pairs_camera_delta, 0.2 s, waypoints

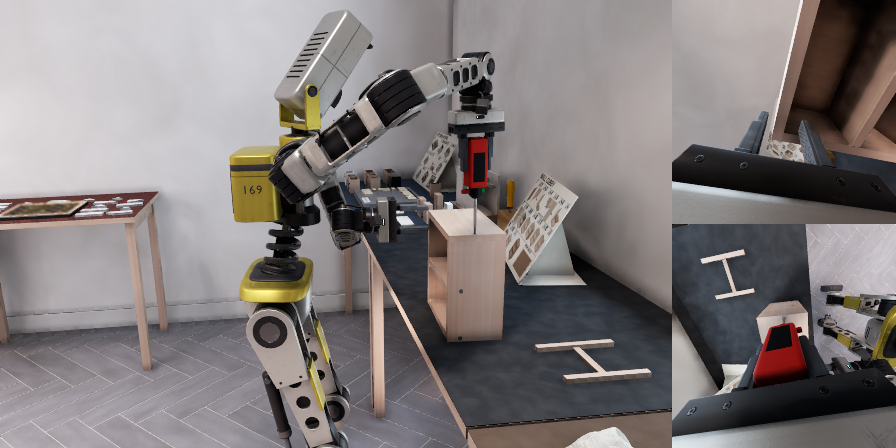R 306 -128 1305, 5 97 25, -99 9 -13, 42. L 227 -15 1544, 100 -4 2, 3 97 25, 44. Base. Camera 1432, -3 -97 -25

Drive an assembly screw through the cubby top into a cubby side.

R: position x=+2 y=+12 z=+2 rotation rx=+0.4 ry=+2.9 rz=+1.5 grip=-10 | L: position x=+1 y=+1 z=+0 rotation rx=+0.0 ry=+0.0 rz=+0.1 | base forward=+0 left=+0 turn_left=+0.0
